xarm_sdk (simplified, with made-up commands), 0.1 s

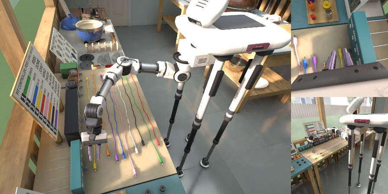R 822 356 79, 15 50 -85, 98 2 18, 23. Base. Camera 766 849 882, -25 -70 -67, -96 29 5
arm.set_servo_cartesian([822.1, 356.0, 78.7, 167.8, -29.5, 97.3])
arm.set_gripper_position(176)
base.move(0.0, 0.0, 0.0)

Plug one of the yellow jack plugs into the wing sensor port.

arm.set_servo_cartesian([824.8, 357.1, 70.7, 167.2, -29.6, 97.1])
base.move(0.1, 0.0, 0.0)
